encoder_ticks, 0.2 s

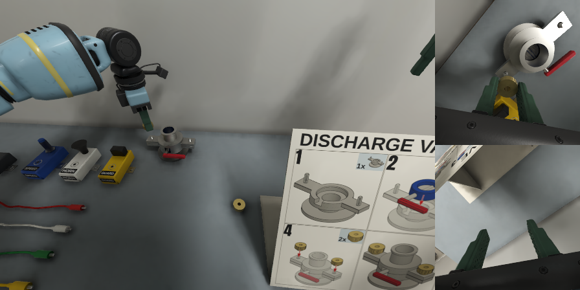R joints 156 47 -96 74 -72 115 -124, 536 -366 316, 0 0 -100, 44 90 0, 60. L joints 132 33 -95 71 98 -93 158, 629 243 113, 1 -2 -100, -86 -51 0, 29. Torso joints 335. Base. Camera 220 5 421, 73 4 -69, 6 -100 0
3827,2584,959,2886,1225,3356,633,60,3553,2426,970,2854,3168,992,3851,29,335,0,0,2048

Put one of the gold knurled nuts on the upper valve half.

3827,2584,959,2886,1226,3356,633,60,3547,2428,969,2856,3164,998,3849,18,335,0,0,2048
